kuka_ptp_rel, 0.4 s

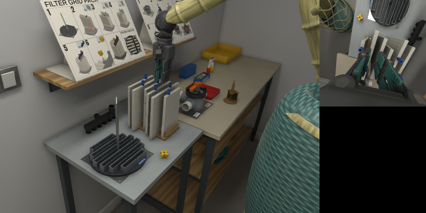R joints 156 -7 23 98 -4 -57 99, 696 34 300, 0 1 -100, 96 29 0, 21. Torso joints 621. Camera -89 699 734, 66 -56 -49, -62 -78 6

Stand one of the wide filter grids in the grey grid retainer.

PTP_REL {A1 -0.18, A2 -0.19, A3 -0.05, A4 0.47, A5 0.08, A6 0.69, A7 0.02}
